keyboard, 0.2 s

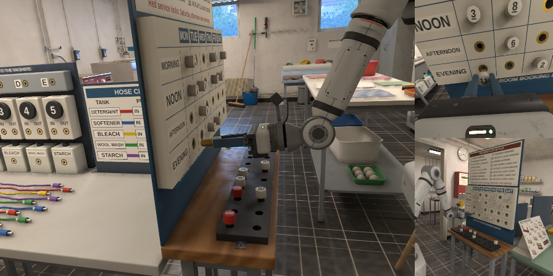R 15 217 694, -97 9 22, 23 5 97, 25. Camera 1249, -2 28 96, 100 7 0

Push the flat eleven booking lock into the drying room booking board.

> a4 f2 s1 i1 e1 j3 x25
